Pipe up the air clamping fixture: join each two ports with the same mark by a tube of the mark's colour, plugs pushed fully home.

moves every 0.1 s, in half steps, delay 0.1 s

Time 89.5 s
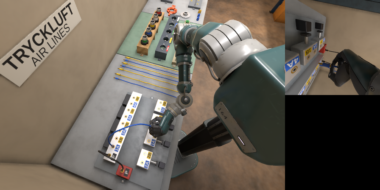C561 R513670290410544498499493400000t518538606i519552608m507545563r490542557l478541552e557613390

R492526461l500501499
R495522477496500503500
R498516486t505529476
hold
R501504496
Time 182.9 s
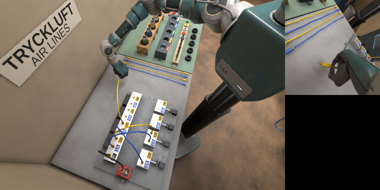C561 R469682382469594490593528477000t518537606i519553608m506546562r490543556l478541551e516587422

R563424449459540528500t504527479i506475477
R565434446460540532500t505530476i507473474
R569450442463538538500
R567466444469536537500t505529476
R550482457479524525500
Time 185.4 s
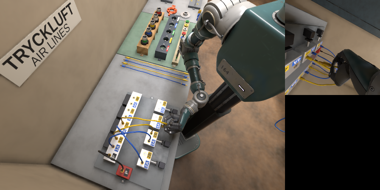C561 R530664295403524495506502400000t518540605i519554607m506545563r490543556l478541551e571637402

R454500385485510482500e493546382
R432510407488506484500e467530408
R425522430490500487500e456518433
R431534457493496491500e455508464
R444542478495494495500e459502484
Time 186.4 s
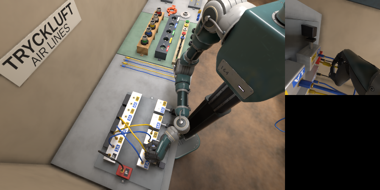C561 R508675265408540496499488401000t518540605i519554608m506545562r490543555l478542550e562648372

Rt502514491i504484490m500501500
R502500500m500500501l501500501
Rr500499501
hold
Rm500500501
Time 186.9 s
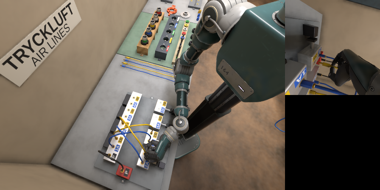C561 R507676265408540495500488401000t518538606i519553608m506545562r490544555l478542550e562648372

hold
R502502500
R500508500
R498514500
R498514500
R500512498
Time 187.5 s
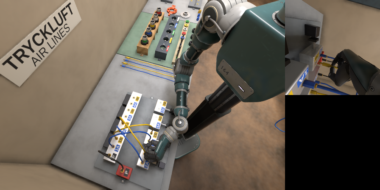C561 R507678265408540495500488401000t518538606i519553608m506545562r490543556l478542551e562648373

R502512498
R504510497503500504500
R506506499503502508500
R508504499503502510500
hold
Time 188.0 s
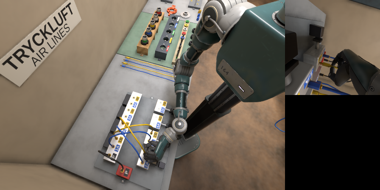C561 R506680265407538496500489401000t518538606i519553608m506545562r490543556l478542551e562648372

hold
Rt502518489i504481487
Rt502517490i504482488
R502504498t503521486i505479484
R502510498t504524483i506477481
R500518500t504526480i506475478
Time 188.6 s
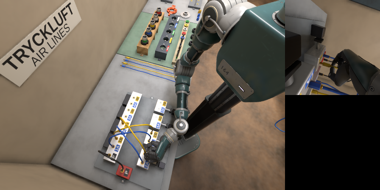C561 R507680265407536497499490401000t518538606i519553608m506545562r490543556l478542551e563648371

R502528502t505528477i507473475
R503534504t505529476i507472474
R503532504
R503536506
Rt505527478
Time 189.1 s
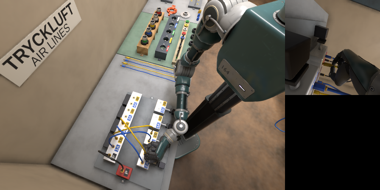C561 R507683265406535497499489401000t517541605i519555607m506545563r490543556l478542551e562648370

hold
Ri508469476
hold
R503534504
R501538504
R499540504
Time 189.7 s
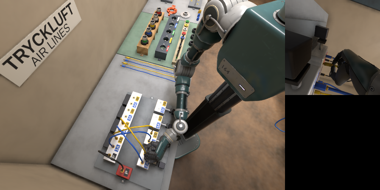C561 R507683266406535496499488401000t517542604i519557607m506545563r490543556l478542551e562649370

hold
R503532504
Rt506525479
hold
Rt505524480i507471478l500499501
R502528502t503514490i504480488m500499504r500498502
R502524502t502498499i501496498m500498507r500498506l501498504
R502516502t500490503i499506501m500497507l501498505
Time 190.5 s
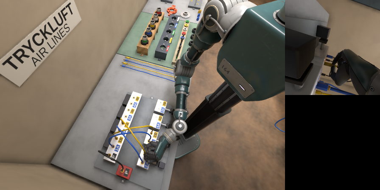C561 R506684266407535496500488401000t517542604i519557607m506545564r490542556l478542551e562649370

R503510504t501489503i499508501m500500503r500499504
R502496502t502491502i499507501m500500502r500500502
R508486501t501496500m500500502r500500502l500500502
R518486499t500501500i500499500m500500504r500500502
R526484500r500500502l500500502
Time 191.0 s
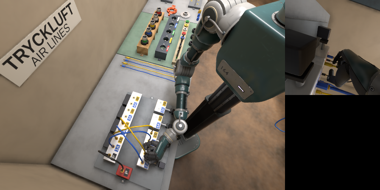C561 R507684266407536497500490401009t518529607i518565608m506543571r490541563l478539557e563649371

R536480501r500500502
R543476506500498500500l501500501
R551474517500496500500l501500501
R555476535501492496500
R558484556503486490500e507480578
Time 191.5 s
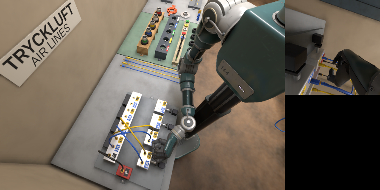C561 R518678269407536495502490401006t518531607i518563608m506543574r490541566l479539559e568648375

R555490577505480479500e490468602
R552492594507476467500e468452620
R548492600510474458500e446436621
R545494605515476451500e423422614
R543496605519480447500e411412601
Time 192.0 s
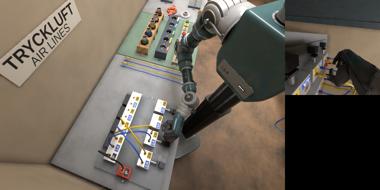C561 R531677288419556482517493402006t518531607i518563608m506543574r490541566l479539559e563638401

R541496607522484444500
R540496610522490442500
R538496612524498442500
R538496612524506442500
R538498610522512442500
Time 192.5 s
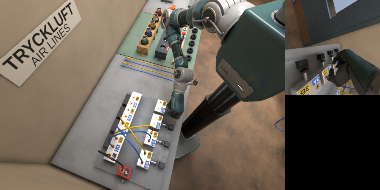C561 R544676320462592489526500403006t518531607i518563608m506543574r490541566l479539559e543613424

R535500606520520445500
R533502604519524445500
R535502602515528445500
R532502600513532448500
R532502597510534454500
